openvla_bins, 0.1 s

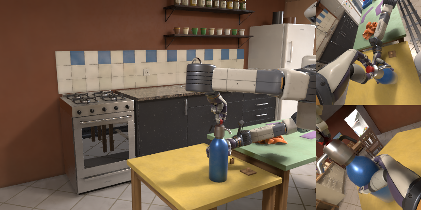R 299 233 1373, -35 39 -85, -93 -7 35, 87, tips 15 -2 125, 20 103 125, 4 97 126, -13 97 123, -28 95 107. L 297 75 1340, 1 98 20, -56 17 -81, 16, tips 15 -30 124, 24 -60 125, 6 -62 125, -10 -42 56, -22 -42 51. Base. Camera 641, -1 -98 -20

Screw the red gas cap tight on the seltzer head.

128 128 128 128 128 128 191 128 128 128 128 128 128 128 128 128 128 128 128 128 128 128 128 128 128 129 165 135 3 128 128 128 128 128 128 128 128 128 128 128 128 128 128 128 128 128 128
